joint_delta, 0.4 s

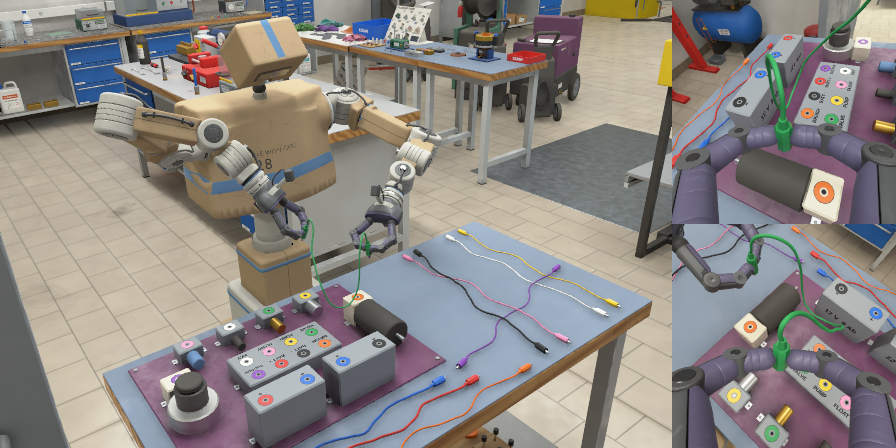R joints 135 39 -125 122 -36 -5 -138, 471 -149 268, 54 43 -73, 65 -76 3, 7, tips 0 -14 130, 0 9 130. L joints 73 22 -68 83 -39 -7 156, 549 -33 216, 41 -79 -45, -90 -42 -9, 6, tips 0 12 129, 0 -11 130. Torso joints 492. Base. Camera 1555 -778 906, -75 49 -44, 57 82 -4

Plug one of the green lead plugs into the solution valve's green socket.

R498493501495499501503493t500511492i500482487 L499502501497501505498494t500479486i500534467 B470449423
